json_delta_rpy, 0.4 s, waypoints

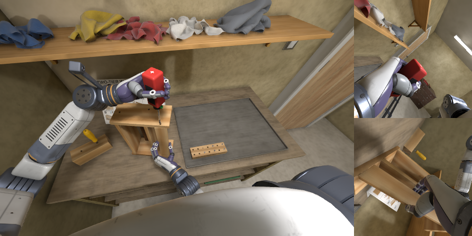R 409 -21 160, 98 -21 -2, 21 98 -1, 43, tips 15 17 124, 14 75 125, 3 75 125, -11 76 121, -28 70 109. L 388 -50 513, -69 -72 4, -72 68 -14, 9, tips 22 -31 122, 21 -59 123, 7 -50 122, -14 -49 115, -29 -61 110. Base. Head -14 52. Camera 120 -18 737, 60 -15 -79, -24 -97 0

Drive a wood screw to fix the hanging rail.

{"right": {"position": {"x": 1.0, "y": 0.1, "z": 0.7}, "rotation": {"roll": 0.6, "pitch": -0.2, "yaw": 0.3}, "grip": 0.29, "thumb": {"thumb_x": 7.9, "thumb_y": 58.3, "thumb_z": -31.1}, "index": {"index_x": 5.8, "index_y": -35.0, "index_z": -11.8}, "middle": {"middle_x": 1.5, "middle_y": -20.1, "middle_z": -7.1}, "ring": {"ring_x": 0.5, "ring_y": -9.1, "ring_z": -2.0}, "little": {"little_x": 0.1, "little_y": -0.2, "little_z": 0.0}}, "left": {"position": {"x": 2.9, "y": 0.9, "z": -11.6}, "rotation": {"roll": 0.4, "pitch": 1.0, "yaw": -0.3}, "grip": 0.00, "thumb": {"thumb_x": -2.2, "thumb_y": -48.1, "thumb_z": -28.1}, "index": {"index_x": -0.9, "index_y": 25.1, "index_z": -11.0}, "middle": {"middle_x": -2.1, "middle_y": 9.8, "middle_z": -5.0}, "ring": {"ring_x": 3.4, "ring_y": 9.7, "ring_z": -5.5}, "little": {"little_x": 5.0, "little_y": 2.9, "little_z": -0.8}}, "base": {"forward": 0.1, "left": 0.0, "turn_left": 0.0}, "head": {"pan": 0.1, "tilt": 0.0}}
